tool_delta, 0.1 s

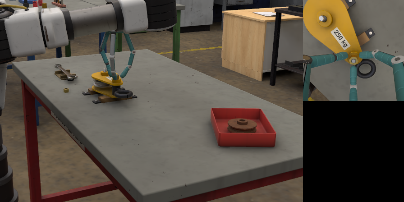R -112 426 1564, 0 100 0, 79 0 -61, 28, tips 0 -20 199, 18 10 200, -18 10 200. Base. Camera 516, 0 31 95, 100 -1 0

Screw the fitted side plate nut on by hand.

R500500500500500431500t500500500i500500500m500500500
